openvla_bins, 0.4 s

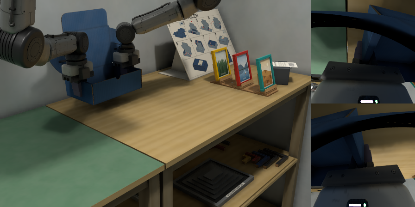R -110 -105 1377, 2 93 37, 68 -28 68, 9. L -263 -41 1224, 2 93 37, 68 -29 68, 9. Base. Camera 488, -2 -93 -37

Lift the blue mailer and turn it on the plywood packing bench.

128 128 128 128 128 128 18 128 128 128 128 128 128 18 128 126 130
